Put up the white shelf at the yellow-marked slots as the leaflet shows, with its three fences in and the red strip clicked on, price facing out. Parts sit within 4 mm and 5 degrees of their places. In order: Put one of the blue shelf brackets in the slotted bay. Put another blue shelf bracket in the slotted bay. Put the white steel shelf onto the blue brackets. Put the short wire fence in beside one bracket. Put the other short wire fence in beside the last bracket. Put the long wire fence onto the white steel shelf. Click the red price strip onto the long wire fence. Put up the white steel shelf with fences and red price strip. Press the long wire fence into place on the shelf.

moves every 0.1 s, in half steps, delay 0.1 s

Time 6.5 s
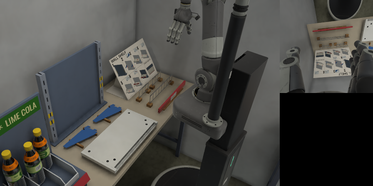C536 R570678650500600500434500425152t500408676i530590678m500590678r470590678e582585555

R502500501
hold
hold
hold
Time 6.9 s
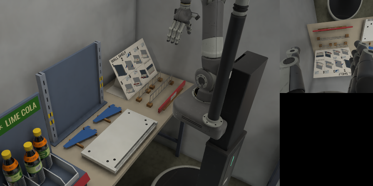C536 R570678650500600500434500425152t500408676i530590678m500590678r470590678e582585555

R497500498t500501500i500499500m500499500r500499500
R485508486500504500500t500509500i500491500m500491500r500491500
R469516472500506500500t500512500i500488500m500488500r500488500
R449526454500510500500t500511499i500489499m500489499r500489499
R433532442500512500500t500509499i500490499m500490499r500490499
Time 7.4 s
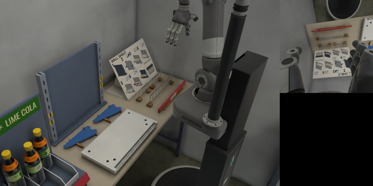C536 R567680647500600500432500426144t500415677i530582679m500582679r470582679e582585553

R424538435500512500500t500507500i500489500m500489500r500489500
R423538432499510502500t500507500i500488500m500488500r500488500
R423540432499508502500t500507500i500488500m500488500r500488500
R423538432499508502500t500507500i500488500m500488500r500488500
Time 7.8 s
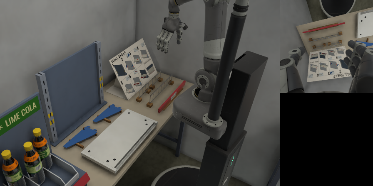C536 R551688634500600500426500433121t500424676i530569678m500569678r470569678e584584547

R422540431499508502500t500507499i500488500m500488500r500488500
R422540431499508502500t500508499i500489500m500489500r500489500
R423538432499510502500t500509499i500495500m500495500r500495500
R423538432500510503500t500510500i500496500m500496500r500496500
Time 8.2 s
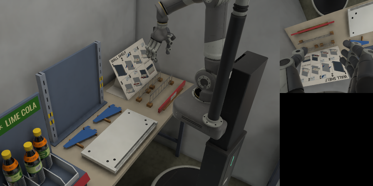C536 R534697619500600500422500438099t500432676i530555678m500555678r470555678e583584545

R423540432500510503500t500511500
R423540432499510502500t500502500
R423540432499510502500t500512500i500492500m500491500r500491500
R423538432499512502500t500505500i500499500m500499500r500499500
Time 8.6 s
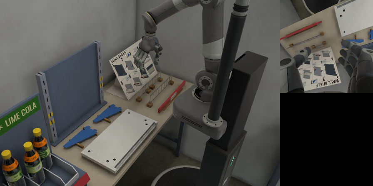C536 R517706603500600500417500445086t500442676i530551678m500551678r470551678e577584545

R423538432499514502500t500511500i500495500m500495500r500495500
R422538434500516503500t500501500i500503500m500503500r500503500
R422540434500518503500m500503500r500503500
R423540432499520502500
